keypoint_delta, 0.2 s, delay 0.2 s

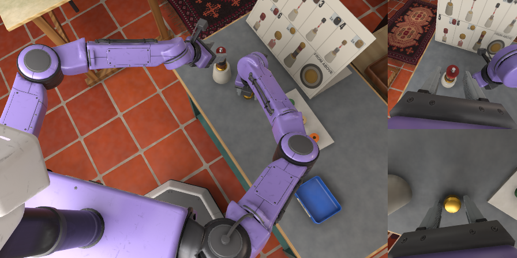R 91 1052 451, 0 100 0, 94 0 -34, 54. L -21 869 528, 54 72 44, 63 0 -78, 54. Base. Camera 1070, -10 95 29, 99 11 0

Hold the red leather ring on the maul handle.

R500500500500500500500500500 L515522513501499500501499499 B500500500
